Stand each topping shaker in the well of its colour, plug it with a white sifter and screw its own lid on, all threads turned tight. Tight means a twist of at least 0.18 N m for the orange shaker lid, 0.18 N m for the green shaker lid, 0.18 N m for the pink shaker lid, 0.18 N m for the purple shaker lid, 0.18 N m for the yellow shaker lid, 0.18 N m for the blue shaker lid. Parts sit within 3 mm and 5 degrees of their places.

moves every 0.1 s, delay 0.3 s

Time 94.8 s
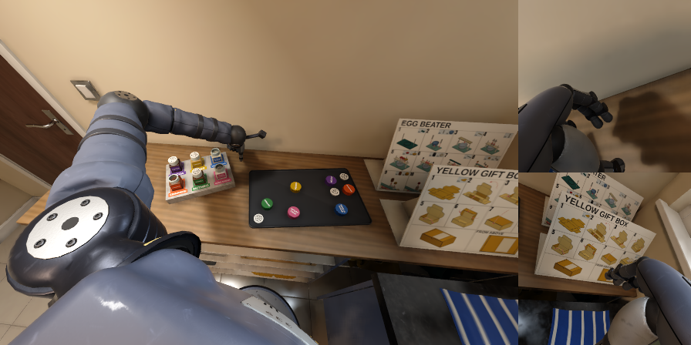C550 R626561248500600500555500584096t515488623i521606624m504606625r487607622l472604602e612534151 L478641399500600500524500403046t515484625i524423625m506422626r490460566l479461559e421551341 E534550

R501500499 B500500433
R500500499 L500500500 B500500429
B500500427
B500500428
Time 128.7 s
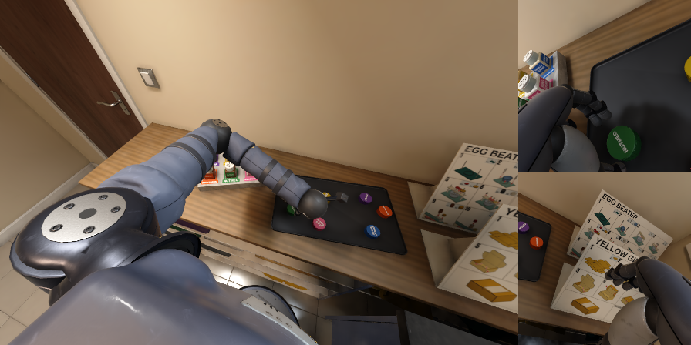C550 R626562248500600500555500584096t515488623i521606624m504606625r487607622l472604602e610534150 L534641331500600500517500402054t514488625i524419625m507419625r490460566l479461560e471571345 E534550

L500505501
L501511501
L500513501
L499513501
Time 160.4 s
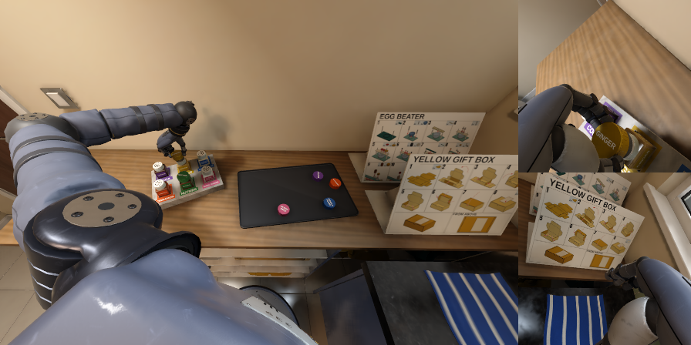C550 R626562248500600500555500584096t515488623i521606624m504606625r487607622l472604602e611533150 L414622381501600500600499501038t516481624i523428625m506428625r490457556l478458551e393551320 E534550

hold
L499500500
hold
hold
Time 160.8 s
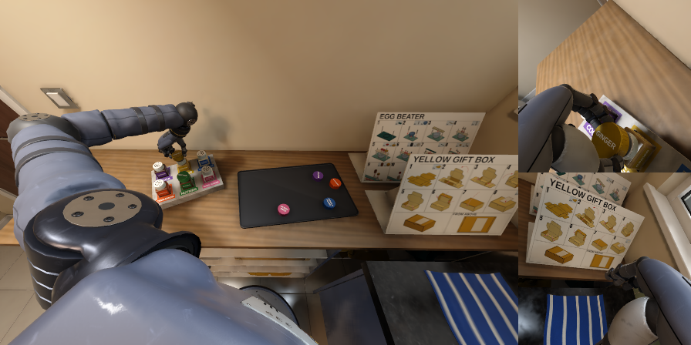C550 R626562248500600500555500584096t515488623i521606624m504606625r487607622l472604602e611533150 L415623381500600500600500501038t516481624i523428625m506428625r490457556l478458551e394552320 E534550

hold
L501501500
L501503501
L500505502
L500505501
L500505500
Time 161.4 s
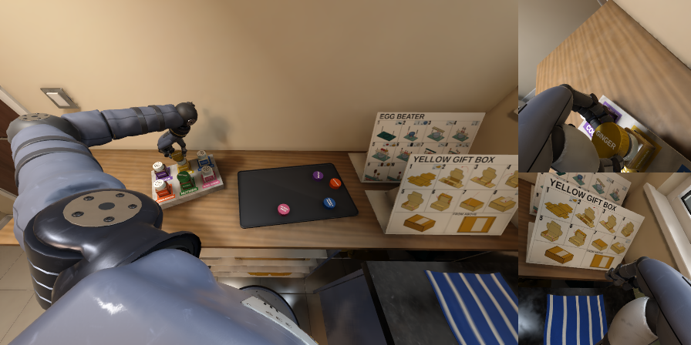C550 R626562248500600500555500584096t515488623i521606624m504606625r487607622l472604602e611533150 L415623381500600500600500501038t516481624i523428625m506428625r490457556l478458551e394552320 E534550

L500506500
L501506500
L501505500
L500505500
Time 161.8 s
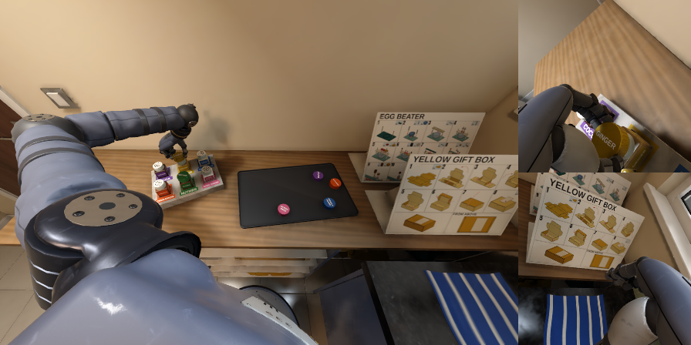C550 R626562248500600500555500584096t515488623i521606624m504606625r487607622l472604602e611533150 L415625382500600500600500501038t516481624i523428625m506428625r490457556l478458551e394552321 E534550

L500506500
L500504500
hold
L500500500
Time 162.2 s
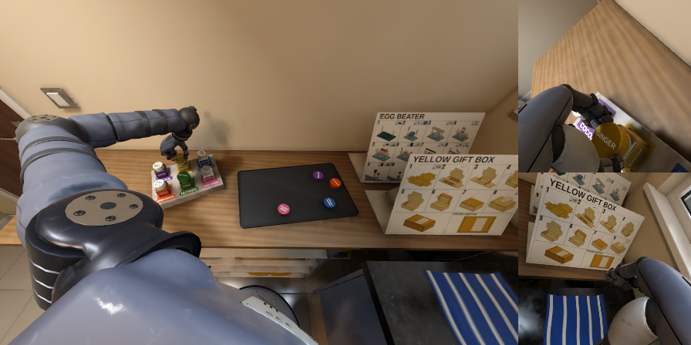C550 R626562248500600500555500584096t515488623i521606624m504606625r487607622l472604602e611533150 L415627382500600500600500501038t516481624i523428625m506428625r490457556l478458551e395553321 E534550

hold
hold
L500500500500509500500
L500500500500523500500
L501501499500536500500
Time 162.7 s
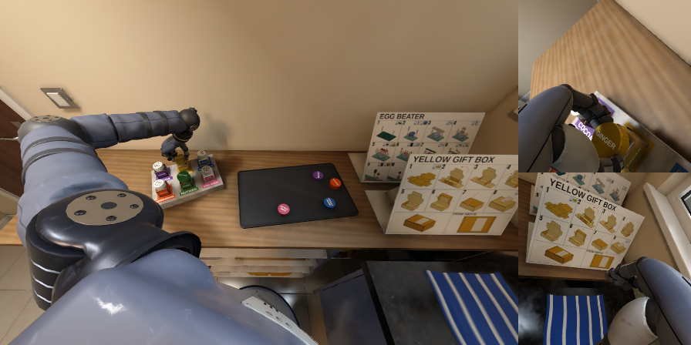C550 R626562248500600500555500584096t515488623i521606624m504606625r487607622l472604602e611533150 L415629382500600500600500501038t516481624i523428625m506428625r490457556l478458551e395554321 E534550

L501500499500545499500t500478495m500511497
L501500499500550499500e479477471
L501501499500552500500t500475493i499512497m500512496
L501501499500552500500t501472492i499514496m500514495
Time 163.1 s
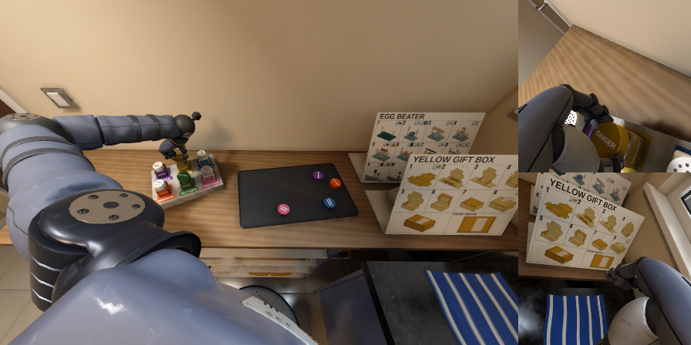C550 R626562248500600500555500584096t515488623i521606624m504606625r487607622l472604602e611533150 L415629382500600500592500462038t516480624i523428625m506428625r490457556l478458551e391550317 E534550

L500501499500551500500t502471492e489479475
L500500499500544499500
L500500499500534499500
L500501499500527499500
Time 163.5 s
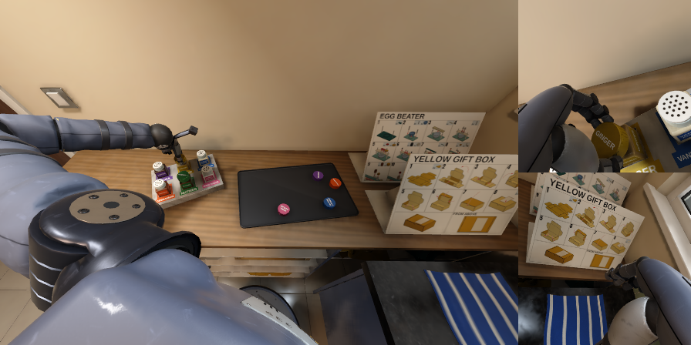C550 R626561248500600500555500584096t515488623i521606624m504606625r487607622l472604602e611534150 L415629382499600500538500408037t515480624i524428625m506427625r490457556l478458551e384539305 E534550

L500501499500525499500
L500501499500522500500e504489504
L500501500500517500500
L500501500500514500500e502500504
